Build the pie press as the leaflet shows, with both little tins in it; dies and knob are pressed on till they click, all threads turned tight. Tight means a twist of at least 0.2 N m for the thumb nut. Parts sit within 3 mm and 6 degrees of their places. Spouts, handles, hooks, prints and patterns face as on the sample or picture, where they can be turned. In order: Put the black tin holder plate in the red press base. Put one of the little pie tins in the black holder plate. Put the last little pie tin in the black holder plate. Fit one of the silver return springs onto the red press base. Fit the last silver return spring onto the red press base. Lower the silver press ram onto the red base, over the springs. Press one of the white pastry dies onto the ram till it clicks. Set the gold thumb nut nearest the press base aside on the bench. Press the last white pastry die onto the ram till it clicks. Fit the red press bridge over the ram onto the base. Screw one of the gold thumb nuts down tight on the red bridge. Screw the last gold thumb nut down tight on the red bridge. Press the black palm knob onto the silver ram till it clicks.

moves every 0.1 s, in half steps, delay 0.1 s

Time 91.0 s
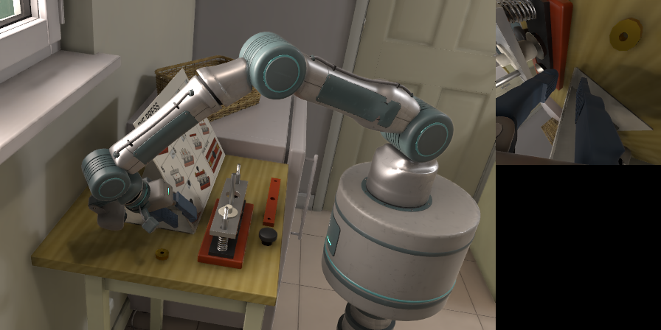C528 R479666482550570550415551513035e520566476

hold
hold
R488498496494494501497
R469498489488488502500
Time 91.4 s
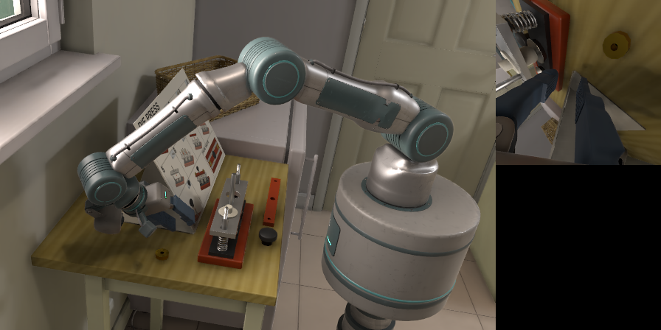C528 R478666480550570550415551513035e520567475

R448498485479478504500
R435500487474468507500
R431500498471460509500
R435502508472456510500
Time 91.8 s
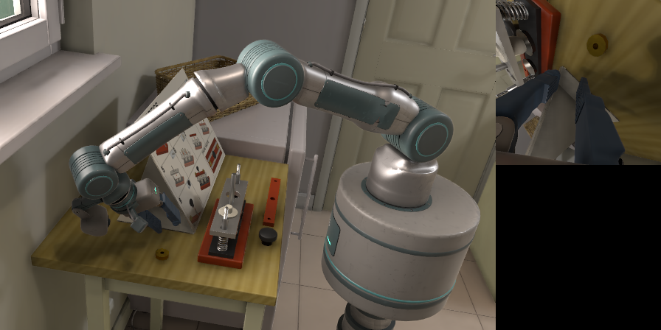C528 R468667478541578547413550494032e519568475

R442502519472452511500
R447502527477450512500
R447500530480448512500
R443502529485448512500
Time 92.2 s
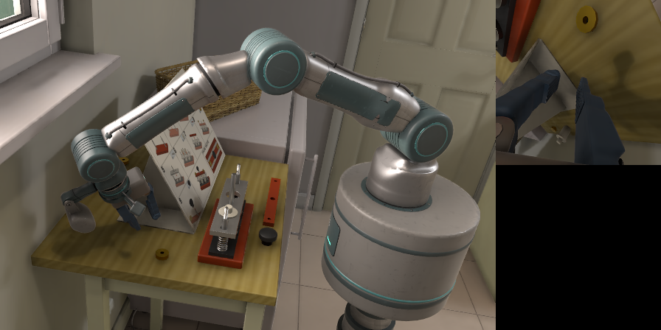C528 R456668481521588542418540458032e521562479

R435500528489446511500
R432500524492446512500
R431494524494446514500
R436488528496450515500
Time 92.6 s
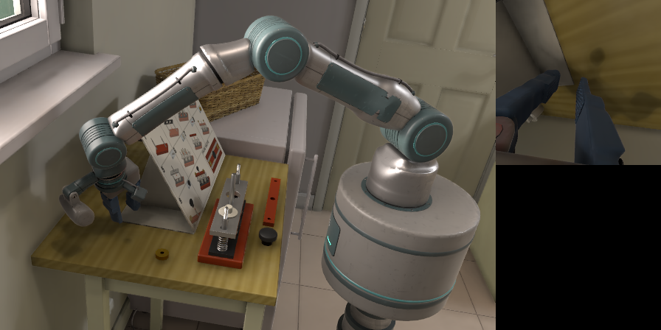C528 R443669486500593537438529427032e521558483

R443478533497458514500
R448470535498466510500
R456466540496472506500
R466466542495476504500
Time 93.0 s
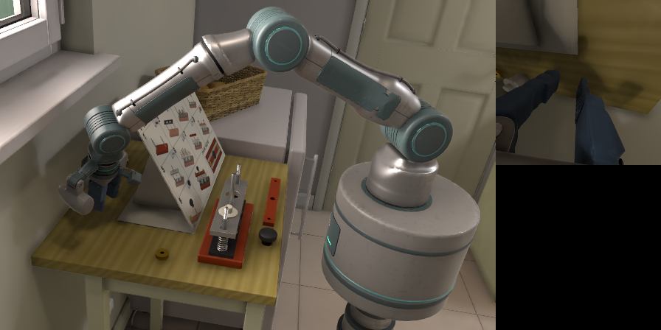C528 R430666492481593532461523411032e522555488

R480466544493482504500
R490468542493486504500
R496474544490486502500
R497480550490486502500
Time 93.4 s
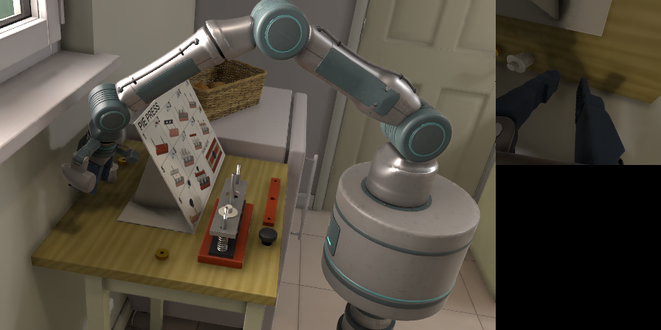C528 R425660500475594525474518405032e523550495

R499486559489488504500
R503492562487490504500
R505496568483492505500
R504500570482492505500
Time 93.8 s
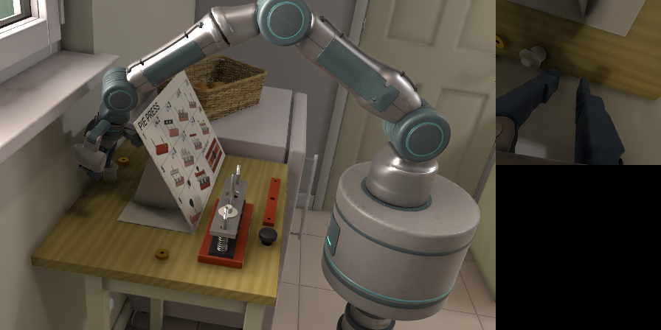C528 R424657511471595515482510402032e525546504

R504498572482492505500
R504496570483492506500
R503492568483494506500
R504492562482496504500
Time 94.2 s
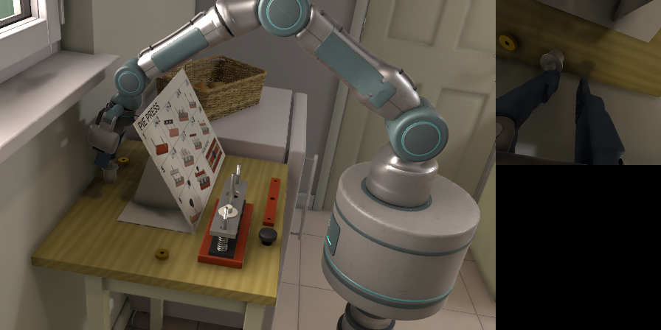C528 R424657525467595501488497401032e526545516

R502498544488498502500
R502506526492498501500
R499506508
hold
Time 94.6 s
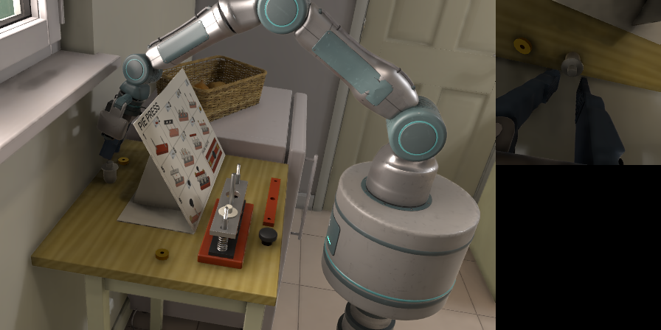C528 R424657535466593491490487401032e526546524

hold
hold
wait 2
R504498497
hold
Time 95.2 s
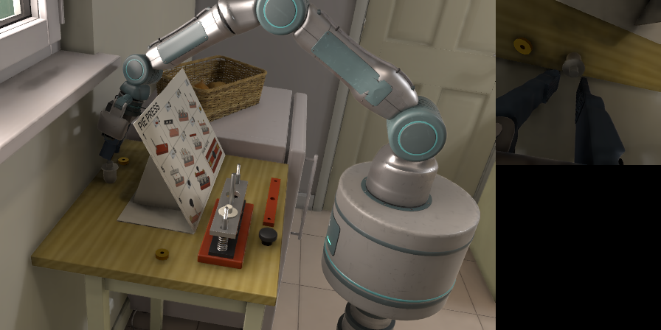C528 R424658535466593491490487401032e526546525

hold
hold
R504510499
R506524499
R506530499
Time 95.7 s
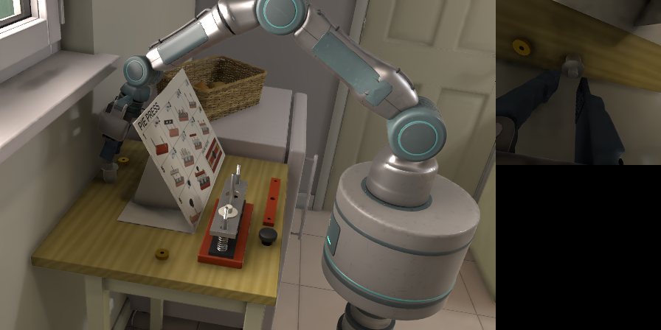C528 R425660535466593491490487401032e526546525

R502524500
R502512502
R503504504
hold
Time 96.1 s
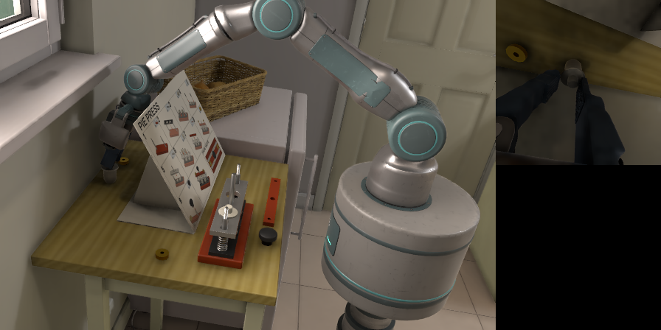C528 R425664535466593491490487401032e525549525

hold
R502496500500500498476
hold
hold
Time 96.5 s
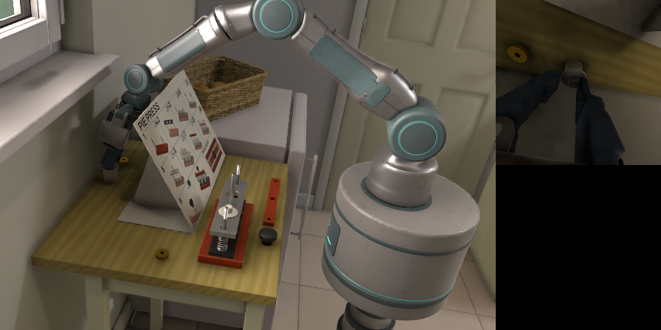C528 R425664535466594491490487401032e525549525

hold
hold
hold
hold
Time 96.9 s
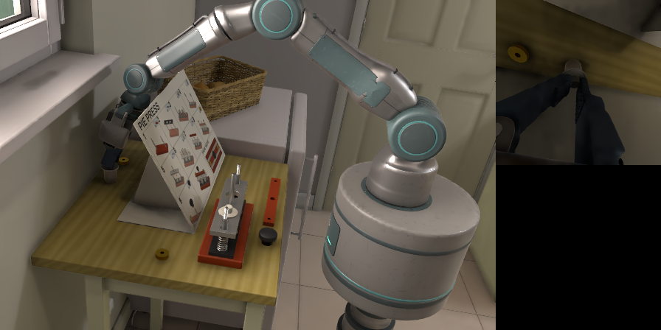C528 R425664535466594491490487401012e524549525

R502498500500500502495
hold
hold
hold
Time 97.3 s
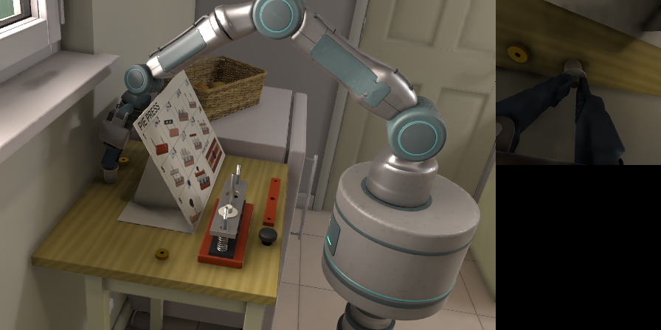C528 R425664535466593491490486401012e525549525

R501478496
R502462486502500500500
R499458462506498501500
R495474436510494501500
R493486418512492500500
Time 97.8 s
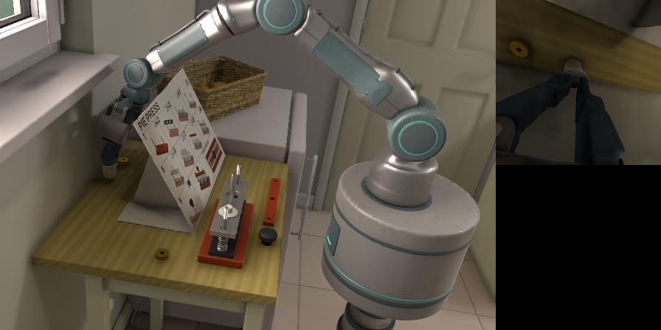C528 R425659532466594492490488401012e526546523

R493490416512492501500
R497484418512490503500
R498480418512488501500
R500478418512486501500
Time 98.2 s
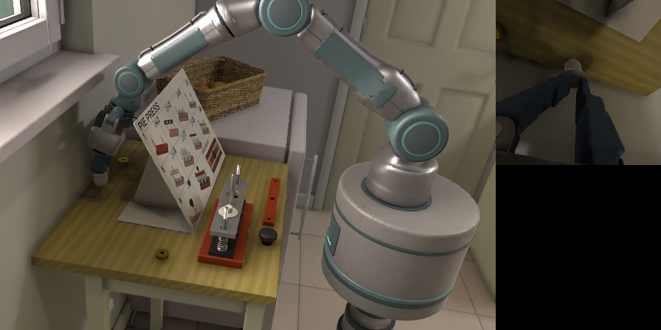C528 R423657516465594498496497400012e526544513

R499482420514486500500
R498488420514484500500
R494496418514482499500
R496506413514480497500
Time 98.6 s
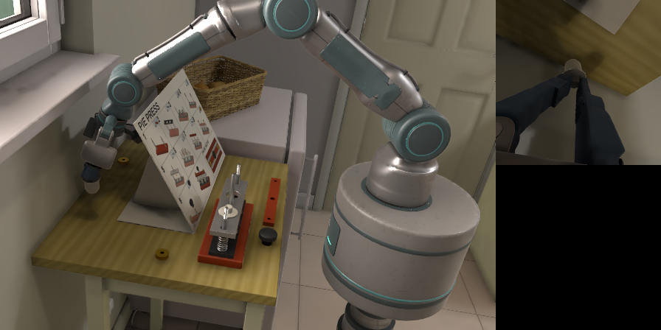C528 R422653500465594504507507400012e527543502

R498512409514478498500
R508510400515474497500
R521502398514472493500
R547478411510474488500
